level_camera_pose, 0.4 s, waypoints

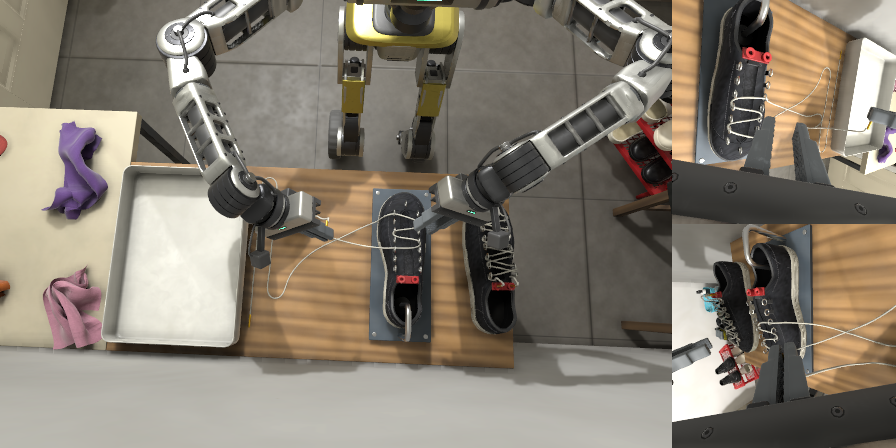R -27 786 126, 63 75 -18, -77 62 -14, 3. L 159 781 140, -51 82 -27, -86 -49 14, 20. Base. Camera 1866, -1 98 18, 100 1 0
R493697282563575482423562486003 L540695285449582473414451514020 B500500500

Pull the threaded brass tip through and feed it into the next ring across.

R509707278585548479448581474000 L518700287448581473414450511020
